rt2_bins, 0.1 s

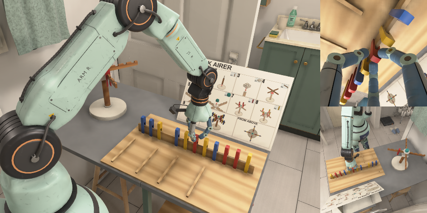R 360 -385 915, 0 0 -100, 92 -40 0, 20, tips 0 -18 146, 15 9 147, -16 9 147. Base. Camera -402 -337 1540, 83 10 -55, 12 -99 0

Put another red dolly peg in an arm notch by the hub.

0 128 128 128 128 128 128 235 128 129 128 127 127 128 130 128 128 128 128 128
